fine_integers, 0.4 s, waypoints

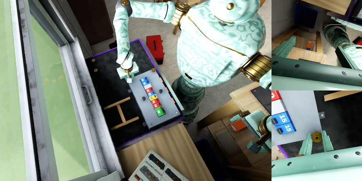R 476 -202 104, 0 1 -100, 96 -28 0, 26. L 347 367 303, -2 0 -100, -23 -97 0, 110. Base. Camera 676 194 907, -20 -35 -91, -77 63 -8
47630,-20200,10450,-25164,-18771,-118,2590,34726,36740,30282,31192,-3716,-266,11000,0,0,0

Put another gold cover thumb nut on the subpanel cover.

47597,-20176,10326,-25170,-18840,-95,0,34756,36757,30325,31099,-3860,-279,11000,1,-1,-1
